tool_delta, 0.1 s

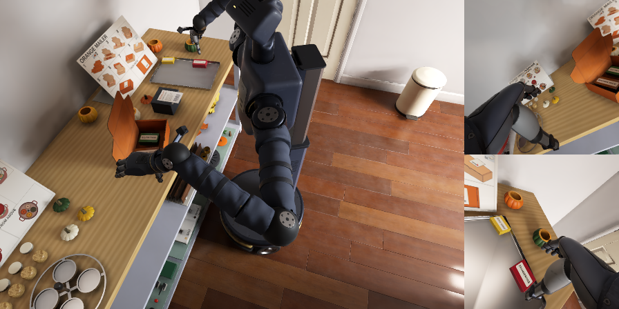R -233 971 1454, 0 100 0, -36 1 93, 92, tips 15 -7 125, 21 101 125, 4 100 126, -13 101 121, -27 97 106. L -305 764 489, -25 97 7, 93 26 -26, 96, tips 15 12 123, 21 -106 124, 4 -107 125, -12 -107 122, -28 -104 102. Base. Camera 1951, -3 81 59, 100 3 0

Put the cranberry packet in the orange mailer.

R501498505500500462501t500499500i500500500m500501500r500501500l499504498 L500500500t500500500i500500500m500500500l500500500 B500500500
